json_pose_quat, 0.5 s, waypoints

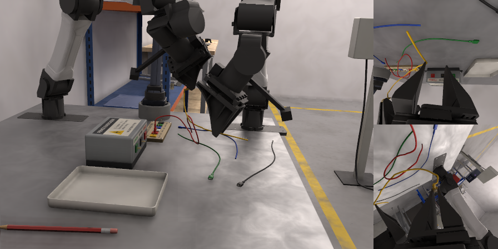R 200 115 1004, -52 57 -63, -85 -26 46, 9. L 351 189 936, -13 -52 -85, 94 -34 7, 40. Camera 1118 141 1168, -96 -3 -28, -5 100 4
{"right": {"position": [0.200, 0.115, 1.004], "rotation": [0.040, -0.671, 0.605, 0.426], "gripper": 0.009}, "left": {"position": [0.351, 0.189, 0.936], "rotation": [0.185, 0.793, 0.543, -0.206], "gripper": 0.040}}

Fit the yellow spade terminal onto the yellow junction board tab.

{"right": {"position": [0.232, 0.102, 1.012], "rotation": [-0.015, -0.540, 0.709, 0.452], "gripper": 0.000}, "left": {"position": [0.329, 0.222, 0.972], "rotation": [0.228, 0.737, 0.631, -0.081]}}
